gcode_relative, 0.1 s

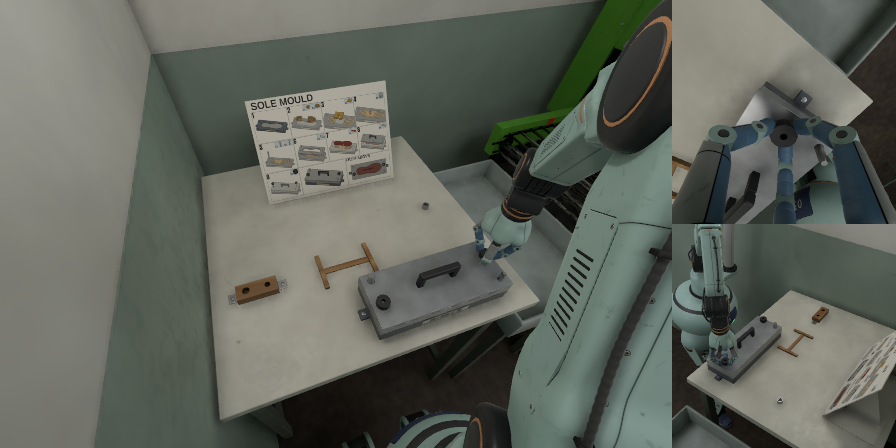R 317 -288 932, 1 0 -100, -99 -10 -1, 23, tips 0 -20 146, 16 10 145, -15 11 145. Base. Head -19 50. Camera 46 185 1526, 61 -21 -76, -32 -95 0

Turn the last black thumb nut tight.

G91 G1 X0.0 Y0.0 Z0.0 A0.0 B0.0 C0.0 S19.4
M100 (thumb) -0.5 -7.6 3.0
M100 (index) 9.5 3.6 4.0
M100 (middle) -7.0 8.6 4.5
